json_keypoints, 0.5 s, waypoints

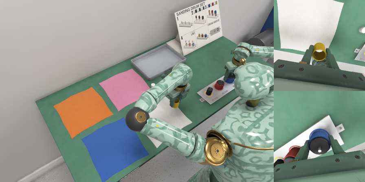R 422 -319 37, -1 0 -100, -34 -94 0, 56. L 431 147 121, -1 0 -100, 0 -100 0, 36. Base. Camera 27 675 958, 53 -38 -76, -58 -82 0
{"right": {"points": [422.3, -319.5, 157.0, 434.7, -283.0, 37.1, 408.5, -354.8, 36.9]}, "left": {"points": [432.0, 146.8, 241.4, 431.1, 118.7, 121.5, 431.0, 174.6, 121.4]}, "base": [0.0, 0.0, 0.000]}

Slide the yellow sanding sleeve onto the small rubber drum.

{"right": {"points": [421.9, -319.6, 153.5, 437.0, -275.5, 33.7, 405.4, -362.2, 33.4]}, "left": {"points": [432.5, 146.5, 241.4, 431.6, 120.5, 121.4, 431.5, 172.3, 121.4]}, "base": [0.0, -0.1, 0.000]}
